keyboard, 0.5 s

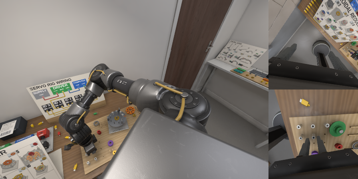R -248 688 236, 0 100 0, -62 0 78, 25. L -588 310 -159, 0 100 0, 50 0 87, 110. Base. Head -60 42. Camera 755, 0 67 74, 100 0 0

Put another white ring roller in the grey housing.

R> f23 x17
